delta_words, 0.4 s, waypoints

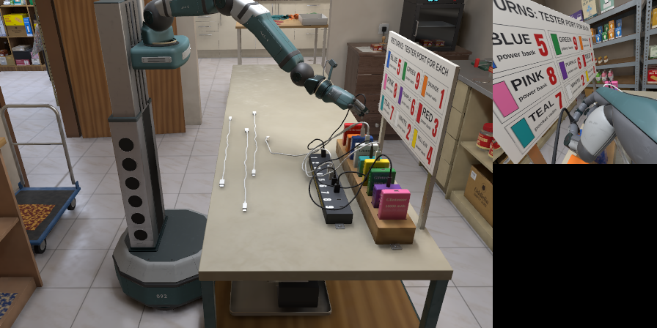R 371 445 1227, 81 58 11, 17 -4 -98, 0, tips 18 35 106, 20 55 108, 7 45 63. Base. Camera 639, -1 45 89, 100 1 0

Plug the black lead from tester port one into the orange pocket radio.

R near 1 tipaway 0 open 1t501505498i500494496m500500501 B500500500
